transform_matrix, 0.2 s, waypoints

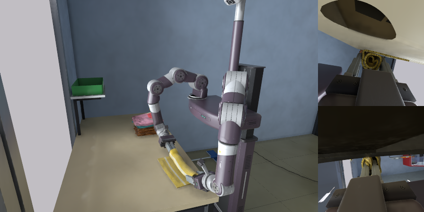R 305 29 37, -12 93 -35, -98 -16 -9, 10. L 282 245 28, 10 -89 -44, 99 14 -7, 53. Base. Camera 665 966 639, -26 -92 -30, -96 28 0
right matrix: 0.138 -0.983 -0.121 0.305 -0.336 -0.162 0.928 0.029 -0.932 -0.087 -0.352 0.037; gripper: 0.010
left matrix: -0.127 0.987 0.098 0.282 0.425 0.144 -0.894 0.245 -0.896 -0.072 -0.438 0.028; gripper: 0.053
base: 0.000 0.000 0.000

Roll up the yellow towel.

right matrix: 0.140 -0.983 -0.120 0.305 -0.336 -0.161 0.928 0.029 -0.931 -0.089 -0.353 0.036; gripper: 0.009
left matrix: -0.123 0.988 0.097 0.281 0.418 0.140 -0.897 0.246 -0.900 -0.070 -0.430 0.028; gripper: 0.047
base: 0.000 0.001 0.001
